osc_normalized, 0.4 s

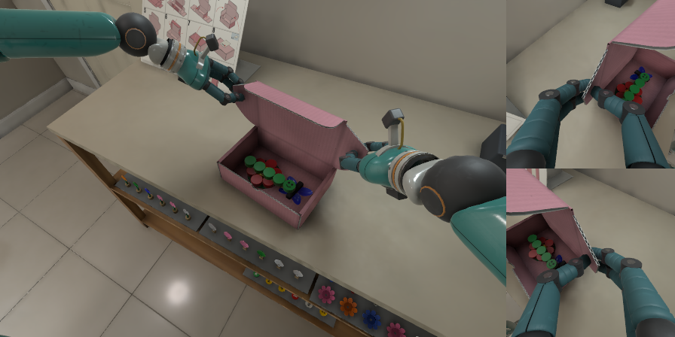R 660 -158 924, 57 48 -67, 69 -72 6, 0, tips 0 -7 144, 12 5 145, -12 12 146. L 688 137 928, 47 -58 -66, -81 -58 -7, 0, tips 0 8 144, 12 -5 145, -12 -11 146. Base. Camera 300 -175 1320, 47 35 -81, 54 -84 -4

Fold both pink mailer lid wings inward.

[-0.089, 0.027, -0.011, 0.019, -0.085, -0.265, 1.00, 0.000, 0.000, 0.000, 0.000, 0.000, 0.000, 0.000, 0.000, 0.000, -0.089, -0.006, -0.011, -0.037, -0.079, 0.263, 1.00, 0.000, 0.000, 0.000, 0.000, 0.000, 0.000, 0.000, 0.000, 0.000, 0.000, 0.000, 0.000]
